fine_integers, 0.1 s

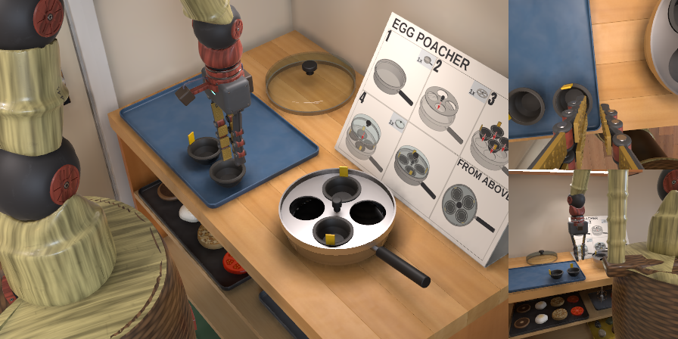R 393 285 104, 0 -1 -100, 16 -99 1, 18. Camera 64 -912 1125, 22 72 -65, 93 -36 -9
39336,28506,10375,31203,2512,17,1799

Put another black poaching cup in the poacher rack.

37598,33918,10047,31066,4926,8,1800
